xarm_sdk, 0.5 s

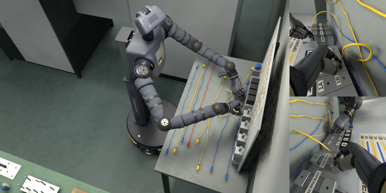R 680 -181 157, 71 -1 -70, 1 100 0, 1, tips 16 36 124, 16 58 126, 7 45 63, -10 43 56, -22 42 51. L 686 26 53, 73 -3 -68, 4 100 0, 1, tips 17 -36 124, 16 -58 126, 7 -45 63, -10 -43 56, -22 -41 51. Base. Camera 582 -1163 1689, -27 50 -82, 94 34 -11
right.set_servo_cartesian([679.8, -181.3, 156.5, 179.9, 45.2, 179.2])
right.set_gripper_position(5)
right.move_thumb(16.0, 35.8, 124.2)
right.move_index(16.0, 58.1, 125.9)
right.move_middle(6.7, 44.8, 62.9)
right.move_ring(-10.0, 43.4, 56.3)
right.move_little(-22.0, 42.0, 51.2)
left.set_servo_cartesian([686.2, 25.9, 52.5, -179.7, 47.3, 177.7])
left.set_gripper_position(9)
left.move_thumb(17.3, -35.5, 123.8)
left.move_index(15.7, -57.8, 125.6)
left.move_middle(6.6, -45.2, 62.7)
left.move_ring(-10.0, -43.1, 56.0)
left.move_little(-21.9, -41.4, 51.0)
base.move(0.0, 0.0, 0.0)

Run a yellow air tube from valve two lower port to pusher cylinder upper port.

right.set_servo_cartesian([674.7, -180.8, 162.7, 179.6, 45.1, 178.5])
right.set_gripper_position(82)
right.move_thumb(16.1, 28.7, 124.4)
right.move_index(15.1, 65.1, 125.7)
right.move_middle(6.7, 43.8, 64.4)
right.move_ring(-10.0, 42.5, 58.2)
right.move_little(-21.3, 41.0, 52.2)
left.set_servo_cartesian([681.3, 26.6, 56.2, -179.8, 47.4, 177.9])
left.set_gripper_position(89)
left.move_thumb(17.1, -28.6, 124.0)
left.move_index(14.6, -65.0, 125.3)
left.move_middle(6.6, -44.2, 64.2)
left.move_ring(-10.0, -42.2, 57.3)
left.move_little(-21.7, -41.4, 52.5)
base.move(0.4, 0.0, 0.0)
